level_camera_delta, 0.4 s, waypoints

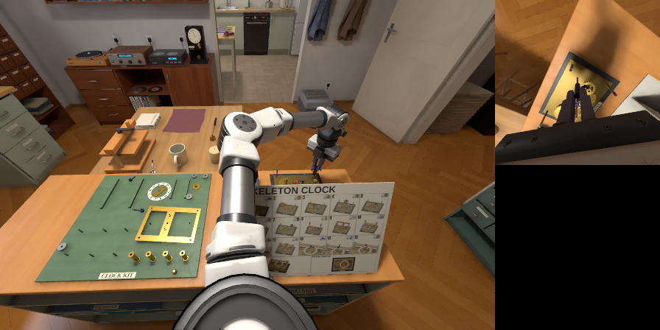R 282 549 538, 0 100 0, 70 0 -71, 11. Base. Camera 662, 0 71 70, 100 0 0

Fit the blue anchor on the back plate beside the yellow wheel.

R500509500500500500490 B500500500
